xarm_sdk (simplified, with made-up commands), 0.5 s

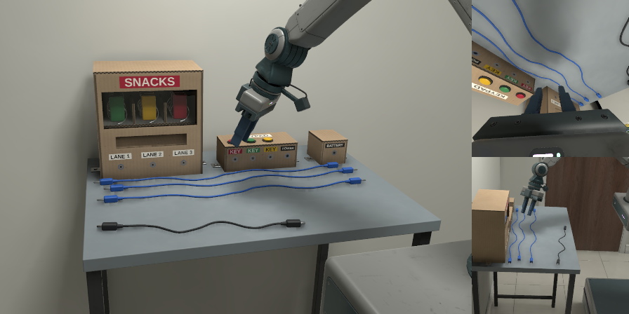R 692 175 113, 27 32 -91, -76 65 1, 32. Camera -286 460 441, 90 -26 -34, -26 -96 3
arm.set_servo_cartesian([692.0, 175.3, 113.4, 179.7, 24.5, -130.7])
arm.set_gripper_position(249)

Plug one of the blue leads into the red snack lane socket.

arm.set_servo_cartesian([733.2, 233.6, 68.0, 180.0, 29.7, -120.4])
